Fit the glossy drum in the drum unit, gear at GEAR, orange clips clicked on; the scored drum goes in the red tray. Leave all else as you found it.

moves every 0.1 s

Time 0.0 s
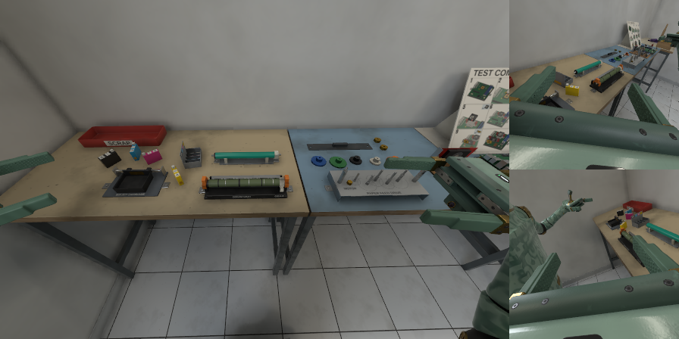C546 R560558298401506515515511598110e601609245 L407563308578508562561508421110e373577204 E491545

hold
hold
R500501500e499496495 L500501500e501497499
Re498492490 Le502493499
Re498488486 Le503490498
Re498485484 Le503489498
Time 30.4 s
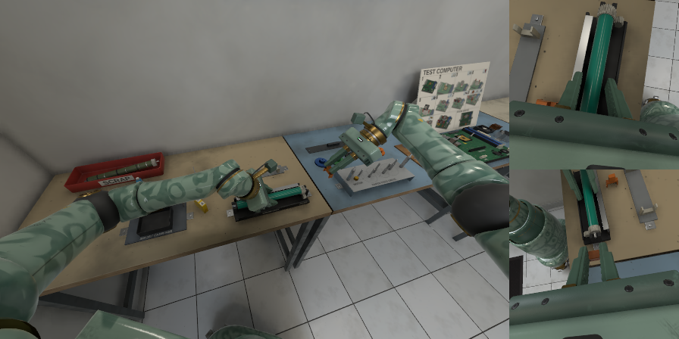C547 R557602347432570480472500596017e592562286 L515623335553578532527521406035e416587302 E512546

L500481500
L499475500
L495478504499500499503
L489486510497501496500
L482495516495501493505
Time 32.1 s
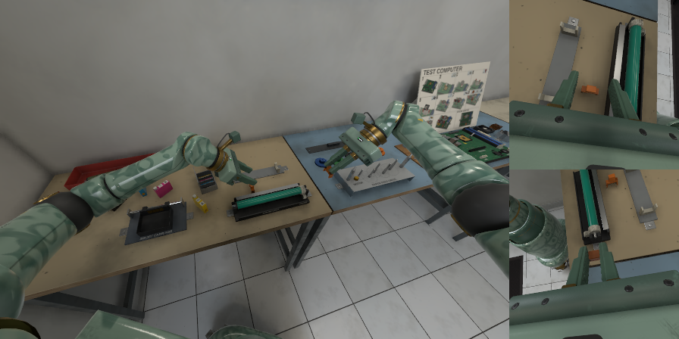C547 R557602347432570480472500596017e592562286 L499615350568571519527500404039e403584297 E512546

L502519498
L502518499
L501516500
L500512499
L500507499
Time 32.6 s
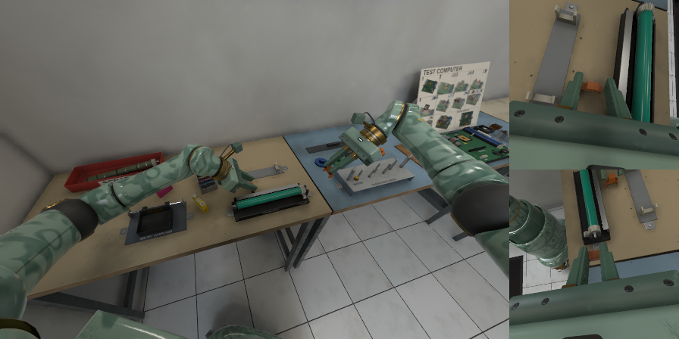C547 R557602347432570480472500596017e592562286 L500624349568571519527500404034e405587295 E512546

hold
hold
L499499500
L499499500500500499466
hold
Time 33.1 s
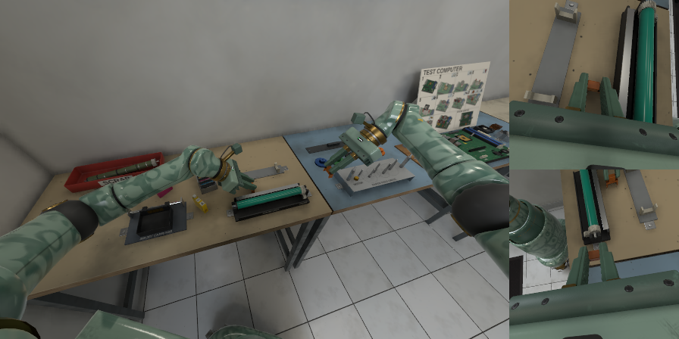C547 R557602347432570480472500596017e592562286 L500625350568570519527500404017e405588295 E512546

L500499499500500500500
hold
R498500499 L500498500
R492502497 L500492500
R486504495e500515495 L500483499
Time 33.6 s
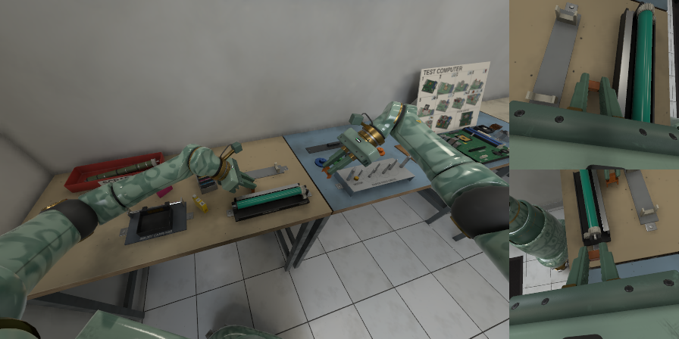C547 R555603347432571480472500596017e592563285 L500623350568571519527500404017e405587295 E512546

R482506494 L499472498
R480506493 L497465495
R479506493 L490469483
R479507493 L483477470
R482509494 L478488461
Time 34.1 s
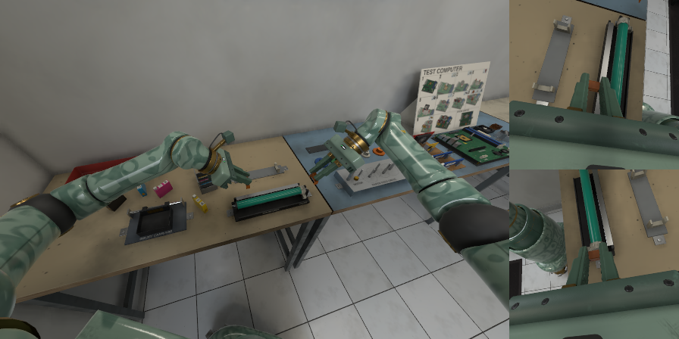C547 R546606344432570480472500596017e591571283 L496610343568571520527500404017e397581295 E512546

R486511495 L476495460
R492513497 L478501463
R497513499 L482504469
R500509499 L489509481
L496512492
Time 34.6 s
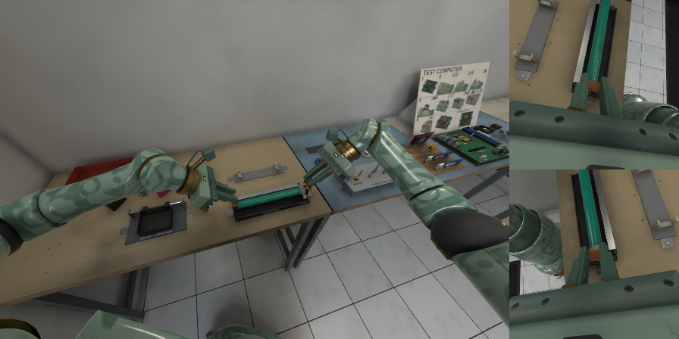C547 R542612343432570480472500596017e590575282 L486611327568570519527500404017e384577284 E512546

L499509498
R500499500
hold
hold
R499503500 L500504500
R499507500 L500508500500500501500
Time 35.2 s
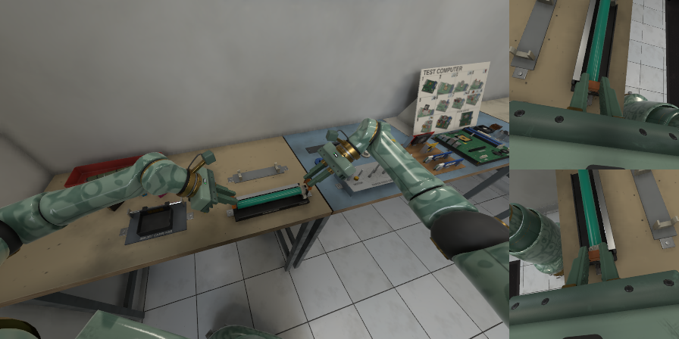C547 R542612343432570480472500596017e589575282 L486613327568570519527500404017e384578283 E512546

R499510500 L500510500
R499510500 L501510500
R499510499 L501509500
R498510499 L502509500
R498508499 L502509500
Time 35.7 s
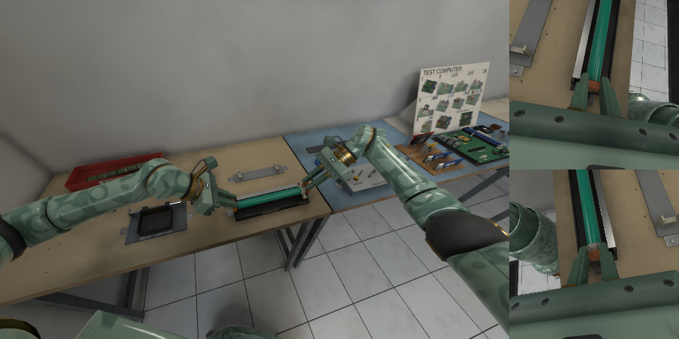C547 R542617343431570481472499596017e588577282 L486617327568571519527500404017e385580283 E512546

R497511499 L503511500
L503512501
hold
hold
hold
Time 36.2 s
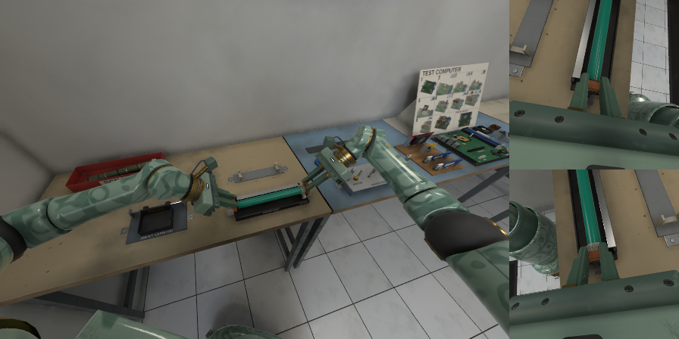C547 R542617344431570481472499596017e588576283 L486617328568570520527501404017e385580283 E512546

R498507499 L502507500
R498504499 L502504500
R499501499 L501500499
R500498499 L500498499
L500497499
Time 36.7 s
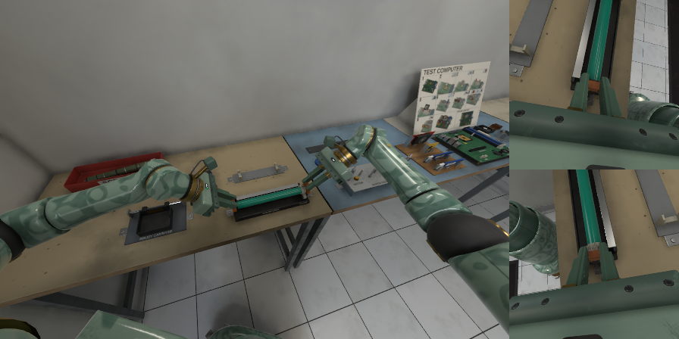C547 R542617342432570480472500596017e589577281 L486617326568571519527500404017e385580282 E512546

hold
hold
R500498499500500500523 L500497499499501500523
hold
hold
R501500499
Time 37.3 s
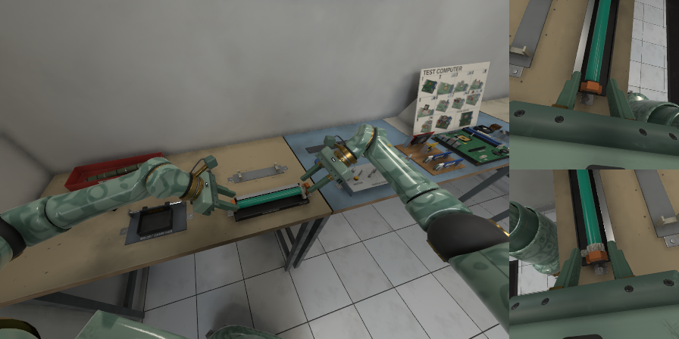C547 R542616343432570481472499596040e589577281 L486616327568571518526500404040e385580283 E512546

R502495500 L499496499
R504486500 L496486498
R508477502500500500509 L491476497500500500509
R515470505 L484470496
R521467508500500500515 L478469495500500500519
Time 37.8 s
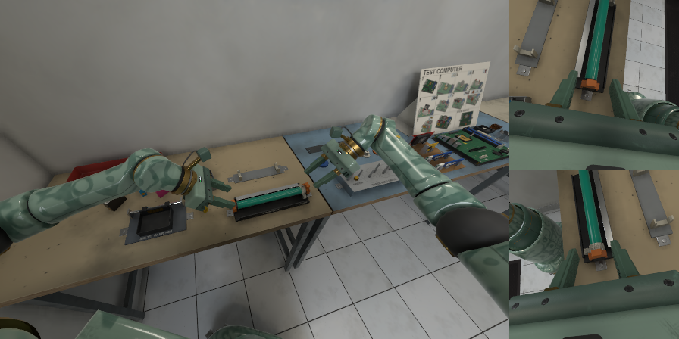C547 R545608344432570481472500596049e591572282 L482608326568571518527499404049e381574282 E512546

R525467509 L474468494
R524472508500500500506 L475472494500500500506
R519479507 L481478496
R511487504 L488487498
R504494502
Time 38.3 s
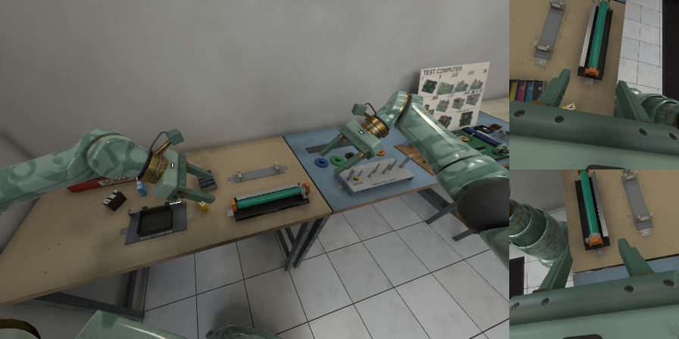C547 R556595348432570481472500596070e593560286 L472595324568571519527500404069e373561276 E512546

L499499499
hold
hold
hold
hold
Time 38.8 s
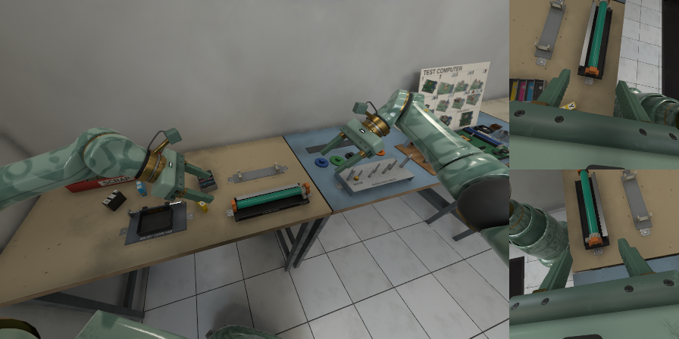C547 R556595348432570481472500596070e592559286 L471595324568571518527499404069e372561276 E512546

hold
hold
hold
hold
hold
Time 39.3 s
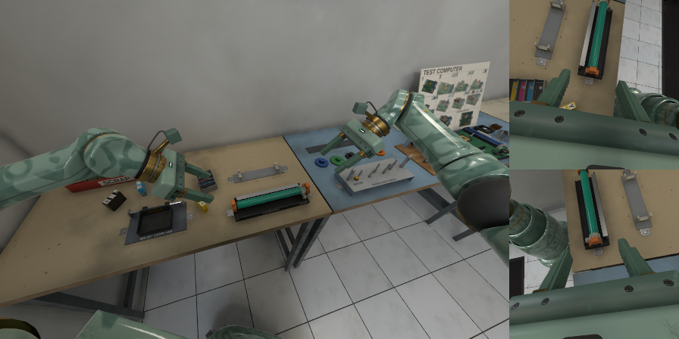C547 R556595348432570481472500596070e592559286 L471595324568571518527499404069e372561276 E512546

done
